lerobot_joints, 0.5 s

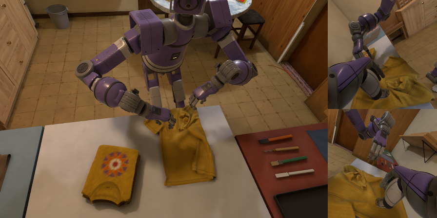R joints 30 68 -5 120 103 -61 -39, 406 -223 941, 5 23 -97, 43 87 22, 32, tips 15 23 124, 21 70 125, 4 70 125, -12 71 122. L joints 76 25 -49 121 76 -88 -15, 370 -30 961, 0 0 -100, 6 100 0, 33, tips 15 -24 124, 21 -72 125, 4 -71 125, -13 -72 122. Torso joints 420. Base. Camera 856 -467 1695, -55 28 -79, 40 92 5
{"right_j1.pos": 30.4, "right_j2.pos": 68.3, "right_j3.pos": -4.5, "right_j4.pos": 119.8, "right_j5.pos": 102.8, "right_j6.pos": -60.8, "right_j7.pos": -39.0, "right_grip.pos": 34, "right_thumb_x.pos": 15.1, "right_thumb_y.pos": 23.1, "right_thumb_z.pos": 124.4, "right_index_x.pos": 20.7, "right_index_y.pos": 70.2, "right_index_z.pos": 125.4, "right_middle_x.pos": 3.8, "right_middle_y.pos": 70.4, "right_middle_z.pos": 125.3, "right_ring_x.pos": -12.2, "right_ring_y.pos": 71.1, "right_ring_z.pos": 121.8, "left_j1.pos": 76.4, "left_j2.pos": 25.2, "left_j3.pos": -49.2, "left_j4.pos": 121.4, "left_j5.pos": 75.6, "left_j6.pos": -87.8, "left_j7.pos": -15.3, "left_grip.pos": 34, "left_thumb_x.pos": 15.5, "left_thumb_y.pos": -23.7, "left_thumb_z.pos": 124.2, "left_index_x.pos": 21.1, "left_index_y.pos": -71.8, "left_index_z.pos": 124.8, "left_middle_x.pos": 4.3, "left_middle_y.pos": -71.4, "left_middle_z.pos": 125.1, "left_ring_x.pos": -12.6, "left_ring_y.pos": -72.2, "left_ring_z.pos": 121.7, "t1.pos": 420.3, "forward.pos": 0.0, "left.pos": 0.0, "turn_left.pos": 0.0}

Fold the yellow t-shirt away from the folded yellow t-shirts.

{"right_j1.pos": 50.4, "right_j2.pos": 59.9, "right_j3.pos": -17.4, "right_j4.pos": 105.6, "right_j5.pos": 98.3, "right_j6.pos": -72.1, "right_j7.pos": -44.3, "right_grip.pos": 34, "right_thumb_x.pos": 14.6, "right_thumb_y.pos": 22.7, "right_thumb_z.pos": 124.5, "right_index_x.pos": 20.9, "right_index_y.pos": 70.7, "right_index_z.pos": 125.9, "right_middle_x.pos": 3.9, "right_middle_y.pos": 71.4, "right_middle_z.pos": 125.4, "right_ring_x.pos": -12.2, "right_ring_y.pos": 71.2, "right_ring_z.pos": 121.9, "left_j1.pos": 77.1, "left_j2.pos": 14.8, "left_j3.pos": -56.5, "left_j4.pos": 119.2, "left_j5.pos": 64.9, "left_j6.pos": -86.9, "left_j7.pos": -5.1, "left_grip.pos": 35, "left_thumb_x.pos": 15.4, "left_thumb_y.pos": -22.1, "left_thumb_z.pos": 124.2, "left_index_x.pos": 21.1, "left_index_y.pos": -70.8, "left_index_z.pos": 124.8, "left_middle_x.pos": 3.3, "left_middle_y.pos": -71.4, "left_middle_z.pos": 125.1, "left_ring_x.pos": -12.7, "left_ring_y.pos": -72.1, "left_ring_z.pos": 121.7, "t1.pos": 420.3, "forward.pos": 0.0, "left.pos": 0.0, "turn_left.pos": 0.0}
